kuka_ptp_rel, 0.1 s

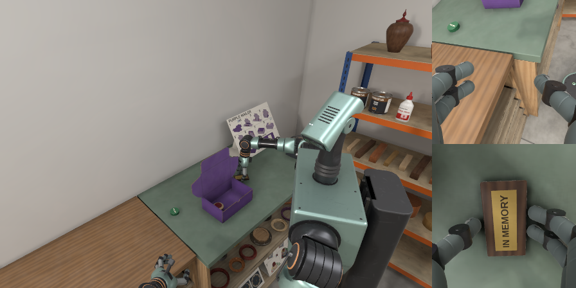R joints -4 65 82 70 -77 57, 424 -582 20, 11 6 -99, 43 -90 0, 51, tips 0 -34 146, 12 34 147, -12 34 147. L joints 18 18 94 78 -99 0, 506 141 130, 3 -85 -53, -94 15 -30, 66, tips 0 42 146, 12 -40 146, -12 -41 147. Torso joints 754. Base. Camera 156 662 1008, 27 -81 -51, -95 -30 -4

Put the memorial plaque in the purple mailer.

R: PTP_REL {A1 0.18, A2 -0.44, A3 -0.25, A4 -0.42, A5 -0.04, A6 -0.20}
R: GRIP(31.1)
R: SET_thumb({thumb_x 0.0, thumb_y 1.5, thumb_z 0.0})
R: SET_index({index_x 0.0, index_y -2.5, index_z 0.0})
R: SET_middle({middle_x 0.0, middle_y -1.4, middle_z 0.0})
L: GRIP(66.3)
